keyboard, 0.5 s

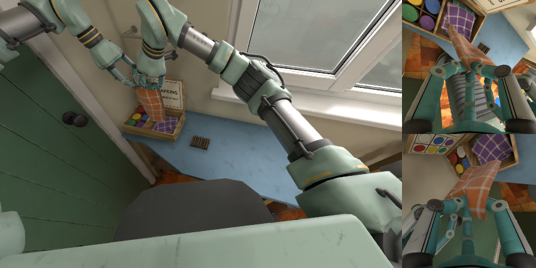R -198 288 458, -42 87 25, 20 36 -91, 1, tips 0 -9 144, 7 5 144, -8 1 143. L -262 288 474, 36 93 8, 63 -30 71, 3, tips 0 11 145, 8 -5 145, -9 -3 145. Base. Head -6 52. Camera 617, 0 79 62, 100 0 0

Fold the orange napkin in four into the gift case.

R> x1 L> w1 x3
